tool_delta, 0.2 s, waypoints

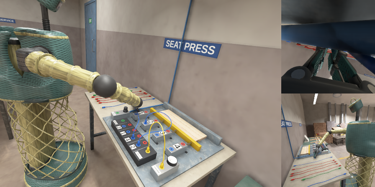R 20 615 1211, -7 52 85, -100 0 -7, 12. Base. Camera 649, 5 38 92, 99 -12 0

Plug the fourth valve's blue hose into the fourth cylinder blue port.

R498500498500500500488 B500500500
